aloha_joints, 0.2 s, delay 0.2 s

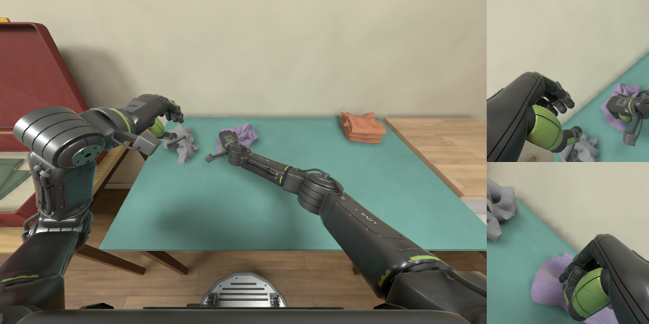R joints 61 -1 -78 51 -8 -34 76, 690 97 835, 51 16 -84, 80 27 54, 0, tips 22 44 80, 17 48 124, 6 43 75, -10 40 66, -22 39 60. L joints 44 38 -13 141 39 -95 34, 453 180 1109, 50 -13 -85, -83 22 -52, 29, tips 15 -25 124, 21 -69 125, 4 -69 125, -13 -69 122, -28 -71 109. Torso joints 396. Base. Head 0 48. Camera 102 2 1363, 67 0 -74, 0 -100 0
[0.768, 0.657, -0.232, 2.466, 0.673, -1.663, 0.587, 0.30, 0.015, -0.025, 0.124, 0.021, -0.069, 0.125, 0.004, -0.069, 0.125, -0.013, -0.069, 0.122, -0.028, -0.071, 0.109, 1.056, -0.019, -1.362, 0.892, -0.137, -0.593, 1.321, 0.00, 0.022, 0.044, 0.080, 0.017, 0.048, 0.124, 0.006, 0.043, 0.075, -0.010, 0.040, 0.066, -0.022, 0.039, 0.060, 0.396, 0.000, 0.000, 0.000, 0.001, 0.837]

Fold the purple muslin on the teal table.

[0.768, 0.658, -0.232, 2.466, 0.673, -1.663, 0.586, 0.30, 0.015, -0.024, 0.124, 0.021, -0.069, 0.125, 0.004, -0.070, 0.125, -0.013, -0.069, 0.121, -0.027, -0.071, 0.109, 1.048, -0.024, -1.359, 0.879, -0.153, -0.583, 1.330, 0.00, 0.022, 0.044, 0.081, 0.017, 0.048, 0.124, 0.006, 0.043, 0.075, -0.010, 0.040, 0.066, -0.022, 0.039, 0.059, 0.396, 0.000, 0.000, 0.000, 0.002, 0.837]
